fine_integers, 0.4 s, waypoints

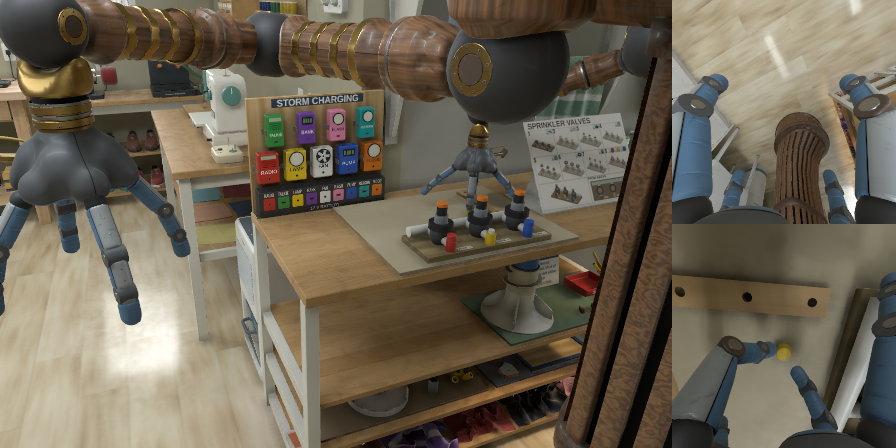R 603 -528 51, 0 0 -100, -50 87 0, 36, tips 0 -28 179, 146 0 158, 0 28 179, -146 0 157. L 375 624 327, -1 0 -100, 100 -1 -1, 195, tips 0 110 179, 110 0 179, 0 -110 179, -110 0 179. Camera -231 768 639, 68 -60 -41, -66 -75 0
60341,-52837,5077,8101,-30331,-4,3592,0,-2798,17883,14584,20,15752,34,2754,17877,-14578,-3,15721,37547,62371,32701,-22328,-22044,54,19540,0,10971,17885,10981,0,17880,-1,-10982,17879,-10983,0,17879

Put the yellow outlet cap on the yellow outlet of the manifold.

60270,-52907,2738,8101,-30342,24,2569,0,-2298,17883,14593,20,15742,34,2253,17876,-14584,-3,15713,37582,62340,32701,-22330,-22045,60,19540,0,10971,17885,10981,0,17880,-1,-10982,17879,-10983,0,17879
